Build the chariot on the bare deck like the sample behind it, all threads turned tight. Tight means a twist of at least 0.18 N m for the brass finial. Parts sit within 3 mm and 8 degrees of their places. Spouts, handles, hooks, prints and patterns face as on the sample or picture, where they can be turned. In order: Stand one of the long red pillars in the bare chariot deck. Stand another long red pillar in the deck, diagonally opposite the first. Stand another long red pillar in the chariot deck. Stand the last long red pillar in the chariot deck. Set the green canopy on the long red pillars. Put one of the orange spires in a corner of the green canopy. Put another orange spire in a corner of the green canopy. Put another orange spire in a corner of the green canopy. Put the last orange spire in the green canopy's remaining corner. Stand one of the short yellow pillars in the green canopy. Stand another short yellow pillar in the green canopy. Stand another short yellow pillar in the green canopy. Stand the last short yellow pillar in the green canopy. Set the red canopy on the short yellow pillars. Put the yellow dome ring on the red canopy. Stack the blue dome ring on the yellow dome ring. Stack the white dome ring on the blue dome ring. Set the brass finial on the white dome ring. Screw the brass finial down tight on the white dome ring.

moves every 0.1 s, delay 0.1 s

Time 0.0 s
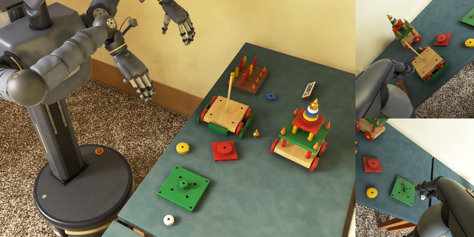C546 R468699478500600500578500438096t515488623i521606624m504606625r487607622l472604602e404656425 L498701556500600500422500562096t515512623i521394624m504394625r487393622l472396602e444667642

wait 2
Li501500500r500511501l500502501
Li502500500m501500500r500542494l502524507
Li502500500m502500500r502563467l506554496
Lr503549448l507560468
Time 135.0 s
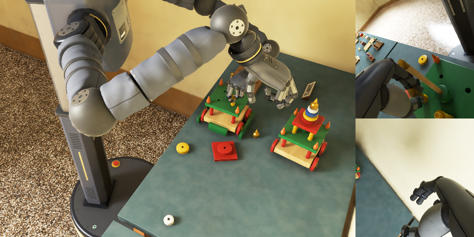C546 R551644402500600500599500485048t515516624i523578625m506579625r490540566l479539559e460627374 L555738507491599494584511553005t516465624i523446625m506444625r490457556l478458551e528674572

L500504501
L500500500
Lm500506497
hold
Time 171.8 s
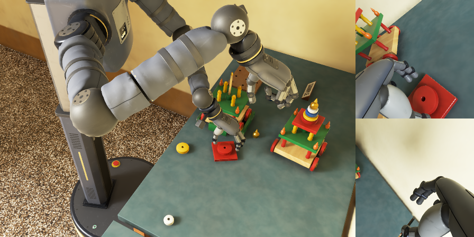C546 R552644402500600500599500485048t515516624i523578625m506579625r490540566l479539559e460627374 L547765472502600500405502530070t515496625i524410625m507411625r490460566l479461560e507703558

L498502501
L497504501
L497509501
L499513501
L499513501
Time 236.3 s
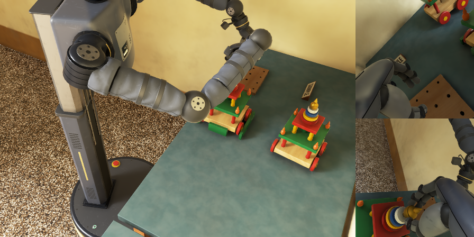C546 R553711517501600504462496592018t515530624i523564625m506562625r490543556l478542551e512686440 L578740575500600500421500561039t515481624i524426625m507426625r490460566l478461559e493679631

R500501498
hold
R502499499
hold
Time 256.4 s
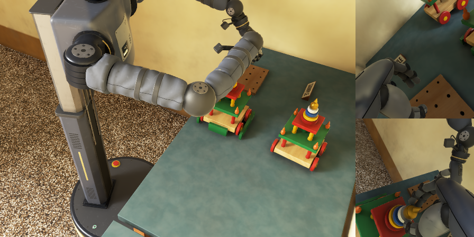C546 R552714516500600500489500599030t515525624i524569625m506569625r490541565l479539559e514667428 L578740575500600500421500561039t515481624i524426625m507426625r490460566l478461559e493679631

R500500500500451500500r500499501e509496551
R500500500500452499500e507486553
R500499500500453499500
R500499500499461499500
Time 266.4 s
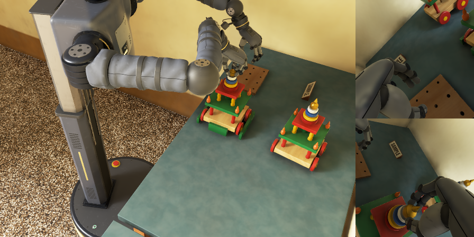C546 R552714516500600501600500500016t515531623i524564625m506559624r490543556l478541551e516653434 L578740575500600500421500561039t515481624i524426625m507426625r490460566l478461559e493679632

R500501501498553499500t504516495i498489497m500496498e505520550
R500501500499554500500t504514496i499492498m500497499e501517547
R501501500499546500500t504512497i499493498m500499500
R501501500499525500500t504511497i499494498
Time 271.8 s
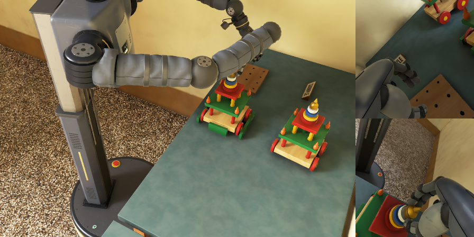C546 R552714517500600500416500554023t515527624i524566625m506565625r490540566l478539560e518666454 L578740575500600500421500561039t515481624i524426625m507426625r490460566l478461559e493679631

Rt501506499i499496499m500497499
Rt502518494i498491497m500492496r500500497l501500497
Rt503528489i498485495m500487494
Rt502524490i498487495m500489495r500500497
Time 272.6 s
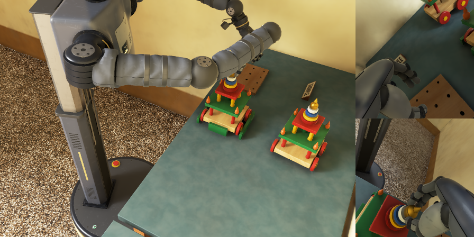C546 R552714517500600500417500556017t515531624i524563625m506562624r490540561l479539555e518666454 L578740575500600500421500561039t515481624i524426625m507426625r490460566l478461559e493679631

R500500499500544500500t502517495i498491498m500493498l500500498
R499500498501549500500t502514496i498493498m500494498r500501498l500501498e493502446
R500500499501549500500t502512497i498494498m500495498r500501498
R500500500501548500500t502509498i499495499m500496499l500501499e491486460
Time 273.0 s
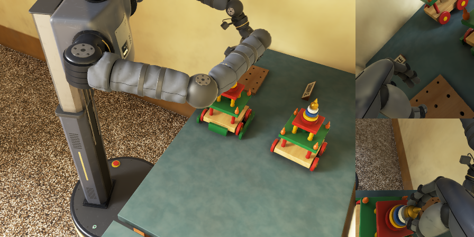C546 R552714516501600499458501591017t514531624i524563625m506562625r490541558l479540553e516667435 L578740575500600500421500561039t515481624i524426625m507426625r490460566l478461559e493679631

R500500501501545500500t502507498i499495499m500497499r500501499l500501499
R500501501501541500500
R500501501501538500500t502507498i499496499m500498499r499501499l500501499
R500501500500536500500i499497499r499501499e499485497
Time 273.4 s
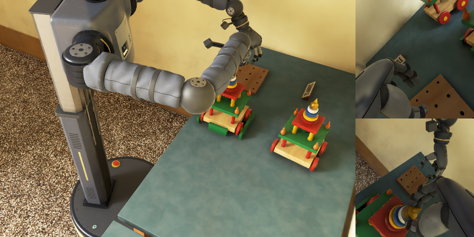C546 R552714516501600500530500595018t514529624i524563625m506562625r490542557l478541551e513659422 L578740575500600500421500561039t515481624i524426625m507426625r490460566l478461559e493679631

R500501501500536501500t502509498i499496499e500495500
R500501501500539501500t502510498m500497499r500501500
R500500501500542500500t503512497i499495498m500496498
R501501501500547500500i499494498
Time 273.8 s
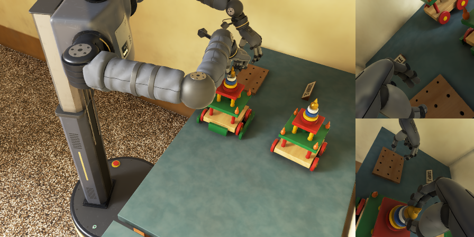C546 R552714516500600500576500565018t514530624i524563625m506562625r490543556l478542551e513655422 L578740575500600500421500561039t515481624i524426625m507426625r490460566l478461559e493679631

R501501501500551500500t503512497i499493498m500495498
R501500501500554500500t503514497m500495499
R501501501499555500500t503515496e509505549
R501501501499555500500t503514496
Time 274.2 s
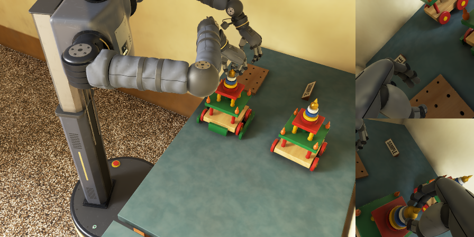C546 R552714516500600501600500504018t514530624i524563625m506562625r490543556l478542551e516656435 L578740575500600500421500561039t515481624i524426625m507426625r490460566l478461559e493679631

R501501500499554500500t503512497i499494499
R501501500499540500500t503510498i499496499m500497499
R500501499499519500500t503509498m500498499
Rt503507498i499497499l500500501
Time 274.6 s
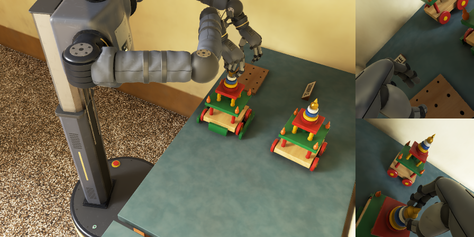C546 R552714517501600500576499435018t514529624i524563625m506562625r490543556l478542551e518660453 L578740575500600500421500561039t515481624i524426625m507426625r490460566l478461559e493679631

Rt504505499i499498500m500499500r500499502l501499502
Rt503505499i499499500r500499503
Rt504506499i499498499l501499502
Rt503505499
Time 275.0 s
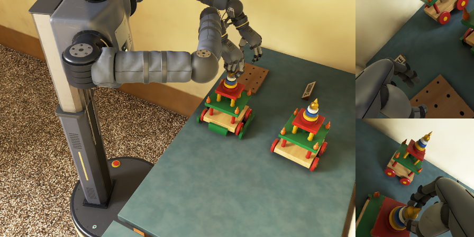C546 R552714516502600500575499434019t514528624i524563626m506562625r490542558l479541553e518660454 L578740575500600500421500561039t515481624i524426625m507426625r490460566l478461559e493679631

Rt501502500i500499500m500499500
Rt499500500i500500501m500501500r500500499l500500499
Rt500498500i500502500m500502500
Rt500497500i500503500m500503500
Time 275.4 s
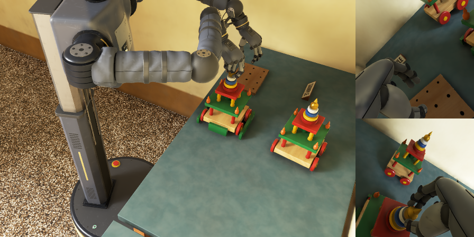C546 R552714516501600500575499434021t514527625i524563626m506563625r490542559l478540553e518660454 L578740575500600500421500561039t515481624i524426625m507426625r490460566l478461559e493679631

Rt501496500i500505500m500504500
Ri500506500m500505500r500500502l500500502
Rt501499500i500504500m500504500r500500503l501498503
Rt500501500i500501500r500500504l501499505
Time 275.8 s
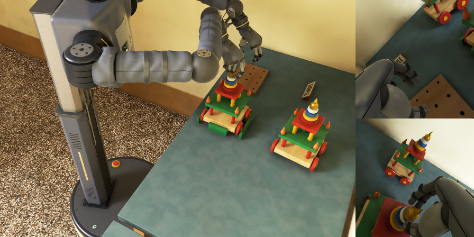C546 R552715517501600500575499434030t515523625i524569626m506568625r490542559l478540554e518661454 L578740575500600500421500561039t515481624i524426625m507426625r490460566l478461559e493679631

Rt500501500r500500503
Rl500500503
R500500500500496501500r500500502
R500500500500491500500l500500502
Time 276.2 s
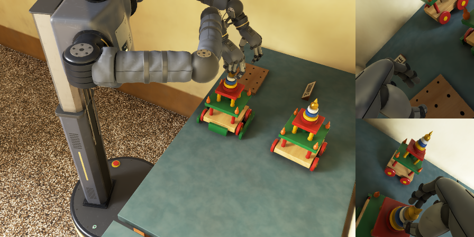C546 R552715517501600500575499434030t515524625i524569626m506569625r490542563l479539558e518661454 L578740575500600500421500561039t515481624i524426625m507426625r490460566l478461559e493679631

R500499499500480500500
R500499499500468500500r500499501
R500500499500459500500
R500500499500452500500r500499501e496493457
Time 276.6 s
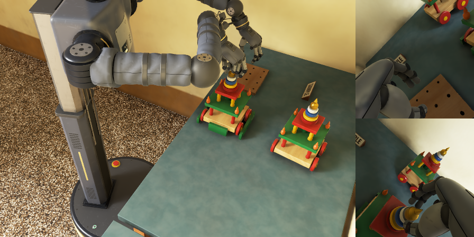C546 R552714517500600500591500458030t515524625i524569626m506569625r490541565l478539560e518659447 L578740575500600500421500561039t515481624i524426625m507426625r490460566l478461559e493679631

R500500499500449500500r500499501
R500500500500448501500
R500500500501451501500e491499464
R500499500501455500500
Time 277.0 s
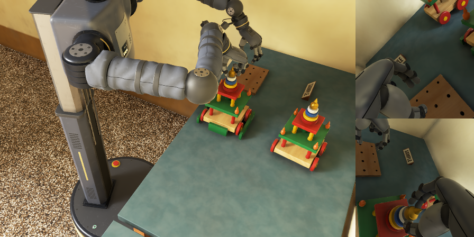C546 R552715517500600499592501540030t515524625i524569626m506569625r490540566l479539560e515658429 L578740575500600500421500561039t515481624i524426625m507426625r490460566l478461559e493679631

R500499500501459500500
R500499500501461500500
R501499500501462500500
R501500500500463500500
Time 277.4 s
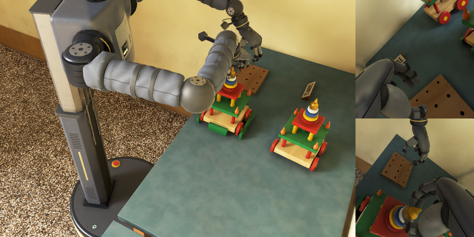C546 R552714516501600499552500586030t515524625i524569626m506569625r490540566l479539560e512657421 L578740575500600500421500561039t515481624i524426625m507426625r490460566l478461559e493678631

R501500500500462500500
R500500500500459500500
R500500500500457500500
R499500501500454500500
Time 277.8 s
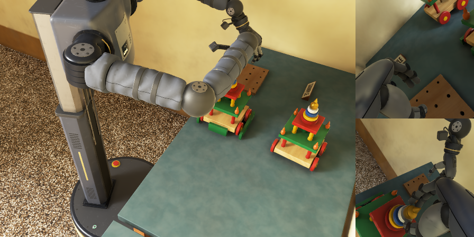C546 R552714516500600500496500600030t515524625i524569626m506569625r490540566l479539560e513664425 L578740575500600500421500561039t515481624i524426625m507426625r490460566l478461559e493678631

R499500501500452500500
R500500500500451500500e509497551
R500500500499451500500
R500500500499453499500
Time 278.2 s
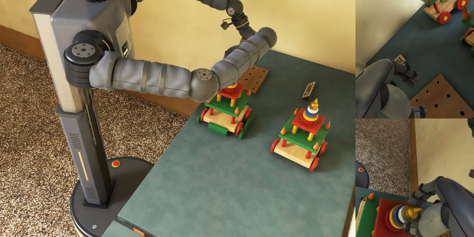C546 R552715516500600500431500572030t515524625i524569626m506569625r490540566l479539560e517668442 L578740575500600500421500561039t515481624i524426625m507426625r490460566l478461559e493679631

R500500500499458499500
R500499499499475499500
R500499499
R501500498499499499500
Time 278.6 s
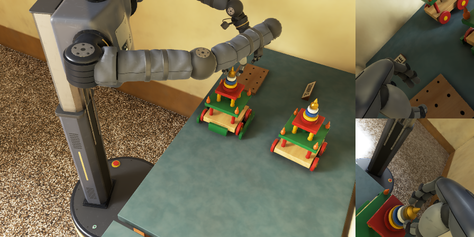C546 R552714517500600500405500532030t515524625i524569626m506569625r490540566l479539560e517665463 L578740575500600500421500561039t515481624i524426625m507426625r490460566l478461559e493679631

hold
hold
Rt500506500i500493500m501495500
hold
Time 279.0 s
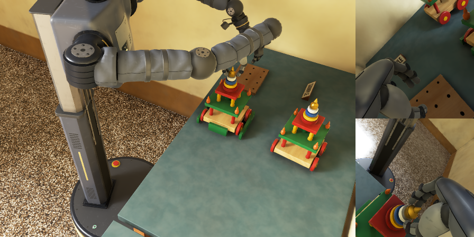C546 R552714516500600500405500532030t515524625i524569626m506569625r490540566l479539560e517665463 L578740575500600500421500561039t515481624i524426625m507426625r490460566l478461559e493679631

Rt500505500m500495500
Rt501508497i499495498m500497498r500500499l500500499
Rt501513496i499493497m499496497r500500497l501500497
Rt501509497i499494498m500497498
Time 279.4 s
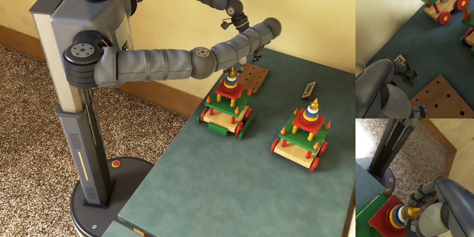C546 R552714517501600500405501532019t515530624i524565626m506564625r490540565l478539559e517665463 L578740575500600500421500561039t515481624i524426625m507426625r490460566l478461559e493679631

R500500500500504500500t502511497i499492498m500496499r500500497l501501497
R500499499500521500500t502518494i498489496m500493497r500500497e503495471
R500500499500537500500t503519493i498488496m499492497r500500497l500500498
R499500498501546500500t503521493i498487496m499491497r500500497l500500498
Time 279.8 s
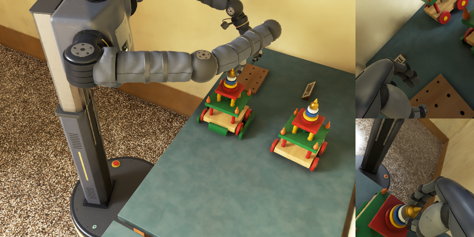C546 R552715517501600499414501551018t514531624i523565625m506563624r490540561l479540556e518664458 L578740575500600500421500561039t515481624i524426625m507426625r490460566l478461559e493679631

R499499499501548500500t503522493i498486496m500490497l500500498
R499500500501548500500t503522492r500501497l500501498e493500448
R500500501501547500500t504521493m500491496l500501498
R500500500501546500500t504518494i499489497m499493497l500501498
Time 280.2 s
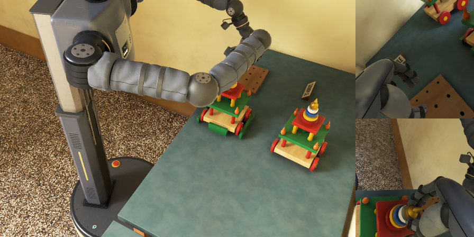C546 R552715516500600499468501595017t514531624i523564625m507563625r490540558l479540553e516665435 L578740575500600500421500561039t515481624i524426625m507426625r490460566l478461559e493679631

R499500500501544500500t503510497i499493498m500497499r500501498l500501498
R499500501501540500500t502508498i499494499m500498500e494473481
R500500501500537500500i499494498m500498499r499501499
R499500501500536500500t502508498i499495498m500498499r499502500e498482496
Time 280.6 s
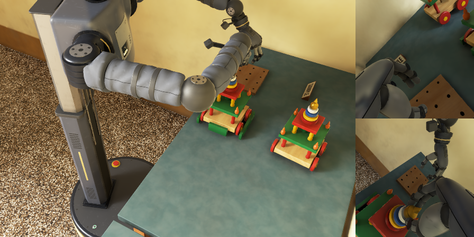C546 R552715516500600500530500596019t514530624i524564626m506563625r490541556l478542551e513658422 L578740575500600500421500561039t515481624i524426625m507426625r490460566l478461559e493679631

R499501501500536500500t503508498e500502500
R500500500500537500500t503509498i499495499
R500500501500541500500t504513496i499493498m500496498
R500501501500545500500t504517495i499490498m500494498
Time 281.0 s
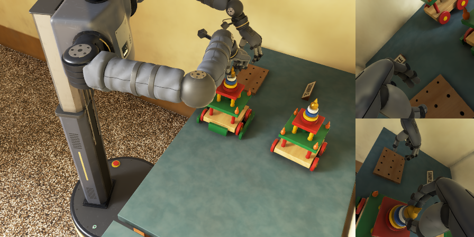C546 R552715516500600499575500566019t514530624i524564625m506563625r490543556l478542551e513654422 L578740575500600500421500561039t515481624i524426625m507426625r490460566l478461559e493679632

R500500501500548500500t504518495i499490497
R501500501500551500500i498490497m499494498
R501501501500552500500t504516495i498491497e509503545
R501501501499552500500t504514496i498492498m500496499
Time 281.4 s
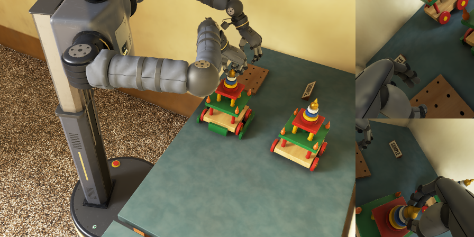C546 R552715516500600501600500500018t514530624i524563625m506563624r490543556l478542551e516655434 L578740575500600500421500561039t515481624i524426625m507426625r490460566l478461559e493679632

R501500500499552500500t504513497i499493498m500497499e504515548 Le500499500
R501501500499543500500t504512497
R500501499499523501500t504511497i499494498m500498499
Rt504510497i499495498
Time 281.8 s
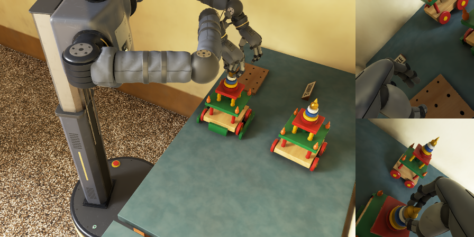C546 R552715517501600500579499439018t514530624i524563625m506563625r490543556l478542551e518659452 L578740575500600500421500561039t515481624i524426625m507426625r490460566l478461559e493679632

hold
Rt504511497
Rt504516496i499492498m500496499
Rt504517495m500495498
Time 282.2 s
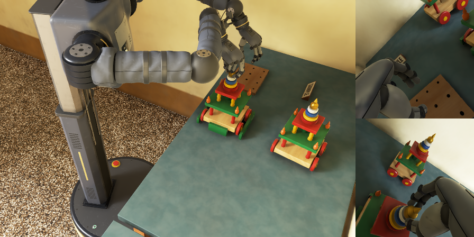C546 R552715517501600500578499438019t514529624i524563625m506563624r490543556l478542551e518660453 L578740575500600500421500561039t515481624i524426625m507426625r490460566l478461559e493679632

Rt502509498i499496499m500498499
Rt500499500i499500500m500501500
Rt500498500i500502500m500502500
Rt500497500i500503500m500503500
Rt501497500i500504500m500504500
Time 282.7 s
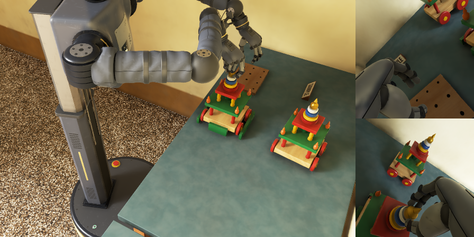C546 R552715517501600500578499437021t513528624i524564625m506563625r490543556l478542551e518660453 L578740575500600500421500561039t515481624i524426625m507426625r490460566l478461559e493679631

hold
R500500500
Ri500501500m500501500r500498503l500499504
R500500500500497500500i500501500m500501501r500499503l500499503
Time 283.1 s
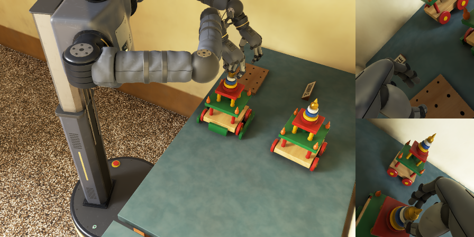C546 R552715517500600500578500437028t514525624i524568625m506568625r490543556l478542551e518660453 L578740575500600500421500561039t515481624i524426625m507426625r490460566l478461559e493679631

R500500500500492500500t501500500m500501501r500498506l501498506
R500500499500483500500r500500504l501499503
R500500499500471500500m500501500r500500504l500500503
R499500499500461500500r500500502l500500502e498492465
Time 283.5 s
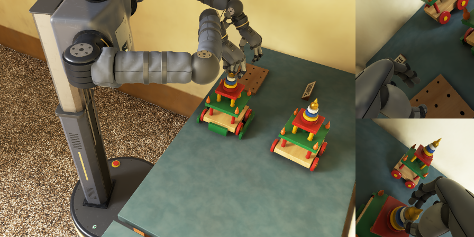C546 R552715517500600500586500448029t515525624i524569626m506569626r490541562l478539556e518659450 L578740575500600500421500561039t515481624i524426625m507426625r490460566l478461559e493679631

R499499499500453500500r500500502
R499499499500449500500l501500501e493495456
R500500500501449501500r500499501l501500501
R500500500501452501500r500499501e490498465 Le500499501
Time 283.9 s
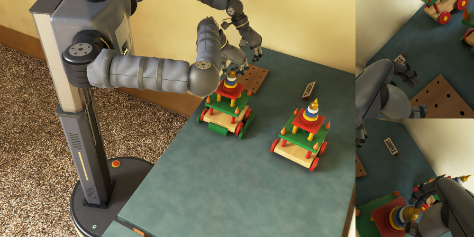C546 R552715516500600499599500513029t515525624i524569626m506570625r490541564l478539558e516656434 L578740575500600500421500561039t515481624i524426625m507426625r490460566l478461559e493678631

R500500500501456500500
R501499500501460500500r500500501
R501499500501462500500
R500500500500463500500
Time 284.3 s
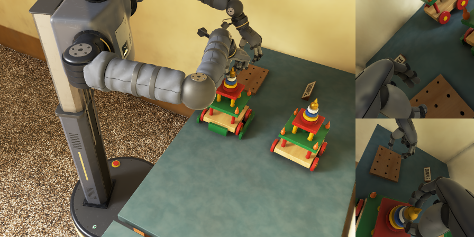C546 R552715517500600499570500572029t515525624i524569626m506570625r490540566l479539559e513656422 L578740575500600500421500561039t515481624i524426625m507426625r490460566l478461559e493678632

R500500500500464500500
R500500500500463500500
R500500500500460500500
R500500500500457500500
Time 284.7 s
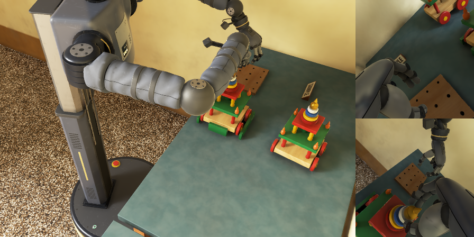C546 R552715516500600499522501598029t515525624i524569626m506570625r490541566l479539559e513661422 L578740575500600500421500561039t515481624i524426625m507426625r490460566l478461559e493678632

R500500500500454500500
R500500501500452500500e509504542
R500500501500451500500
R500500500500452500500
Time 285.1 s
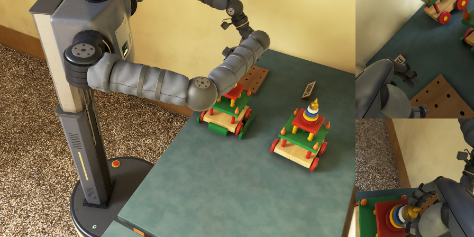C546 R552715516500600500456500590030t515525624i524569626m506570625r490541566l479539559e516667436 L578740575500600500421500561039t515481624i524426625m507426625r490460566l478461559e493678632

R499500500499453500500
R500500500499456499500
R500500500499472499500
R500499499499489499500
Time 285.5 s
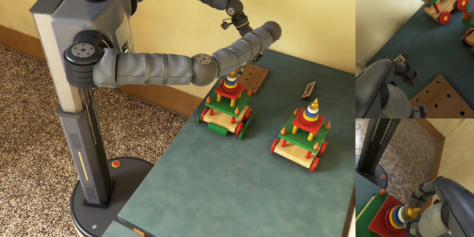C546 R552715517500600501409500540030t515525624i524569626m506570625r490541566l479539559e517665460 L578740575500600500421500561039t515481624i524426625m507426625r490460566l478461559e493678632

hold
hold
hold
hold
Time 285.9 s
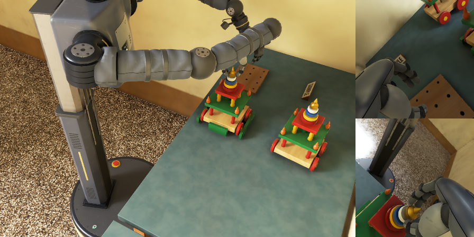C546 R552715516500600500405500531030t515525624i524569626m506570625r490541566l479539559e517665463 L578740575500600500421500561039t515481624i524426625m507426625r490460566l478461559e493678632

Rt500504500i500495500m500495500
hold
Rt500504500i500495500m500495500
Rt500501500i500498500m500499500
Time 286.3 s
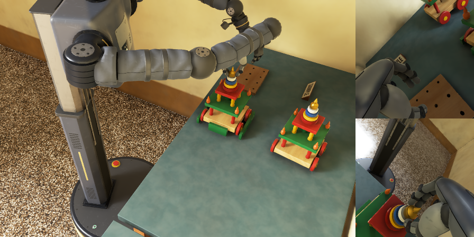C546 R552715517500600500405501531023t515528624i524566626m506566626r490541566l479539559e517665463 L578740575500600500421500561039t515481624i524426625m507426625r490460566l478461559e493678632

Rt501511497i499493498m500495498r500500498l500500499
Rt502520494i498489497m500491496r500500497l500500497
Ri498490496r500500497
Ri499489497m499491497r500500497l501501497
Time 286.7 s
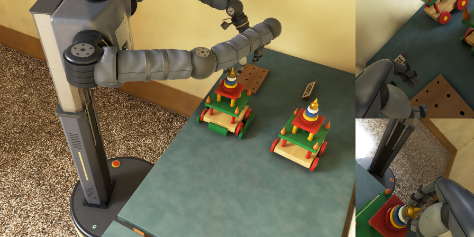C546 R552715517501600500405501532018t515531624i524564626m506563625r490540564l479540557e517665463 L578740575500600500421500561039t515481624i524426625m507426625r490460566l478461559e493678632

R500500500500509500500t501516495i499490497m499492497r500500497e501499488
R500500500500527500500t501514496m500493498r500500497l501501498
R500500499500541500500t501512496i498492497m500495498r500500497l500500498
R500501499501546500500t502511497i498493498l500500498e497507441
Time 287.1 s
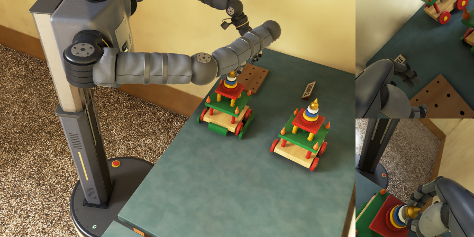C546 R552715517501600499417501555017t514530624i524563625m506562625r490540560l479541554e518665457 L578740575500600500421500561039t515481624i524426625m507426625r490460566l478461559e493678632

R500500499501547500500m500496498r500501497l500500498
R500500500501547500500t502512497m500495498l500501498
R500501500501547500500t502513497i499492498m500494498e491494456
R500500500501546500500r500501499l500501499
